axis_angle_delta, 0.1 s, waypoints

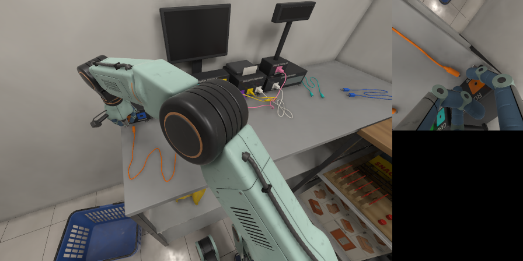R 604 289 55, 25 2 -97, 96 14 25, 34, tips 0 28 102, 21 12 147, -20 11 147. Base. Head -21 47. Camera 90 182 490, 64 -24 -73, -35 -94 0

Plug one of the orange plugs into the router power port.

position: 0.2 -2.2 0.4; rotation: 0.09 0.19 -0.98 9.8; gripper: 3.4; thumb: 0.0 0.0 0.0; index: 0.0 0.0 0.0; middle: -0.1 0.1 0.0
base: 0.0 0.0 0.0
head: 0.6 0.0
